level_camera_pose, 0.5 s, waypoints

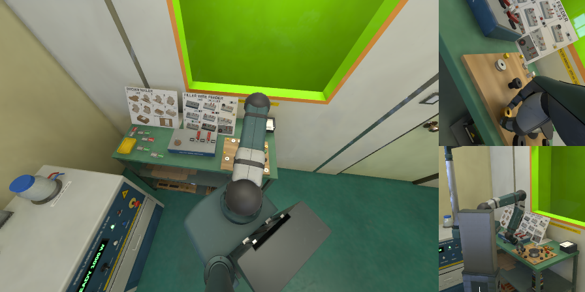R 144 919 443, 26 97 4, -11 -1 99, 7, tips 15 32 124, 15 64 126, 7 43 72. Base. Head -35 56. Camera 1797, 0 83 56, 100 0 0
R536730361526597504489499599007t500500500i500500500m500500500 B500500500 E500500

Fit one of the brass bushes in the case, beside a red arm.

R524717368525597507474500597000t500504499i501492498m500500494
